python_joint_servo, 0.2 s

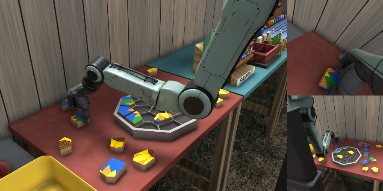R joints -12 11 90 -12 -66 20, 656 97 30, 1 0 -100, 99 -12 1, 29, tips 20 22 149, 20 87 150, 8 53 81, -13 49 72. Torso joints 756. Base. Camera -101 667 606, 54 -70 -47, -79 -61 0
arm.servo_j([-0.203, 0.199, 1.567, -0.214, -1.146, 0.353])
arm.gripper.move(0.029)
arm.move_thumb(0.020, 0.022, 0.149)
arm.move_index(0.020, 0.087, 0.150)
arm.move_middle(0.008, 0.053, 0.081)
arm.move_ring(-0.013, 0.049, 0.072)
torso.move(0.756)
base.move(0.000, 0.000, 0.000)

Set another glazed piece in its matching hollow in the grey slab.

arm.servo_j([-0.203, 0.199, 1.575, -0.213, -1.153, 0.352])
arm.gripper.move(0.014)
arm.move_thumb(0.021, 0.040, 0.145)
arm.move_index(0.022, 0.069, 0.146)
arm.move_middle(0.008, 0.053, 0.077)
arm.move_ring(-0.013, 0.050, 0.069)
